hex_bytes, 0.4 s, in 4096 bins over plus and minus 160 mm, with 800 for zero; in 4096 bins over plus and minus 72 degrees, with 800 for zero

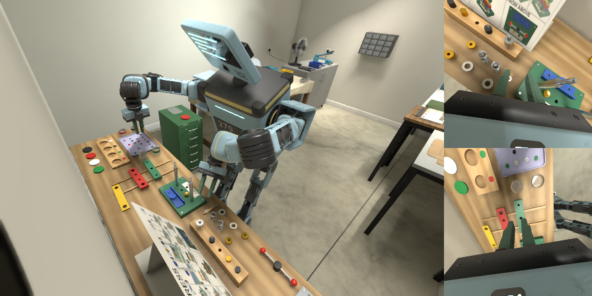R -378 541 885, 0 100 2, 75 -1 66, 15. L -39 655 602, -28 76 -59, -91 0 42, 33. Base. Camera 761, 3 58 82, 100 -5 0

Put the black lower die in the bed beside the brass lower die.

800800800800800800DD1ADE550A3B8408047C4B21800800800
